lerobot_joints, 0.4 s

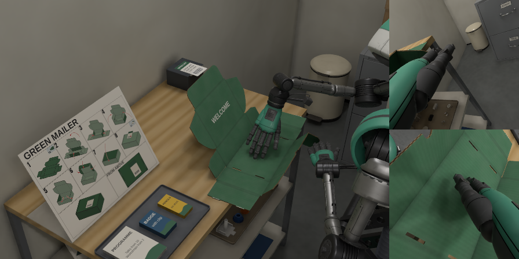R joints 47 27 -44 97 58 -88 -50, 482 -78 816, 14 -26 -95, -5 96 -27, 30, tips 55 104 74, 27 142 98, 4 156 99, -17 145 97, -40 123 85. L joints 10 34 -59 125 25 -38 5, 262 -93 756, 1 -37 -93, -48 81 -33, 29, tips 56 -104 74, 26 -143 97, 4 -154 102, -17 -145 97, -40 -121 88. Torso joints 235. Base. Camera -69 1288 1954, 43 -67 -60, -85 -53 -1
{"right_j1.pos": 46.6, "right_j2.pos": 26.8, "right_j3.pos": -43.9, "right_j4.pos": 97.1, "right_j5.pos": 58.1, "right_j6.pos": -88.4, "right_j7.pos": -50.0, "right_grip.pos": 32, "right_thumb_x.pos": 55.3, "right_thumb_y.pos": 103.7, "right_thumb_z.pos": 74.4, "right_index_x.pos": 26.7, "right_index_y.pos": 142.4, "right_index_z.pos": 98.0, "right_middle_x.pos": 4.1, "right_middle_y.pos": 155.6, "right_middle_z.pos": 99.1, "right_ring_x.pos": -17.2, "right_ring_y.pos": 145.3, "right_ring_z.pos": 97.5, "right_little_x.pos": -40.1, "right_little_y.pos": 123.3, "right_little_z.pos": 84.7, "left_j1.pos": 10.4, "left_j2.pos": 34.3, "left_j3.pos": -58.8, "left_j4.pos": 124.5, "left_j5.pos": 25.4, "left_j6.pos": -38.4, "left_j7.pos": 4.9, "left_grip.pos": 31, "left_thumb_x.pos": 55.7, "left_thumb_y.pos": -104.0, "left_thumb_z.pos": 74.3, "left_index_x.pos": 26.4, "left_index_y.pos": -143.1, "left_index_z.pos": 97.1, "left_middle_x.pos": 4.2, "left_middle_y.pos": -153.5, "left_middle_z.pos": 102.2, "left_ring_x.pos": -17.4, "left_ring_y.pos": -145.0, "left_ring_z.pos": 97.3, "left_little_x.pos": -39.6, "left_little_y.pos": -120.6, "left_little_z.pos": 88.1, "t1.pos": 235.1, "forward.pos": 0.0, "left.pos": 0.0, "turn_left.pos": 0.0}

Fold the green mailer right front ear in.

{"right_j1.pos": 47.9, "right_j2.pos": 26.0, "right_j3.pos": -46.5, "right_j4.pos": 95.4, "right_j5.pos": 55.4, "right_j6.pos": -90.4, "right_j7.pos": -49.1, "right_grip.pos": 16, "right_thumb_x.pos": 55.3, "right_thumb_y.pos": 103.7, "right_thumb_z.pos": 74.4, "right_index_x.pos": 26.4, "right_index_y.pos": 143.5, "right_index_z.pos": 96.9, "right_middle_x.pos": 8.7, "right_middle_y.pos": 133.1, "right_middle_z.pos": 119.1, "right_ring_x.pos": -17.2, "right_ring_y.pos": 145.3, "right_ring_z.pos": 97.5, "right_little_x.pos": -39.5, "right_little_y.pos": 122.6, "right_little_z.pos": 85.3, "left_j1.pos": 4.1, "left_j2.pos": 18.5, "left_j3.pos": -57.3, "left_j4.pos": 121.0, "left_j5.pos": 6.1, "left_j6.pos": -45.8, "left_j7.pos": 12.4, "left_grip.pos": 30, "left_thumb_x.pos": 56.0, "left_thumb_y.pos": -103.7, "left_thumb_z.pos": 74.3, "left_index_x.pos": 26.6, "left_index_y.pos": -143.1, "left_index_z.pos": 96.2, "left_middle_x.pos": 4.8, "left_middle_y.pos": -153.1, "left_middle_z.pos": 102.4, "left_ring_x.pos": -17.7, "left_ring_y.pos": -144.9, "left_ring_z.pos": 97.4, "left_little_x.pos": -40.2, "left_little_y.pos": -123.0, "left_little_z.pos": 84.8, "t1.pos": 234.5, "forward.pos": 0.0, "left.pos": 0.0, "turn_left.pos": 0.0}
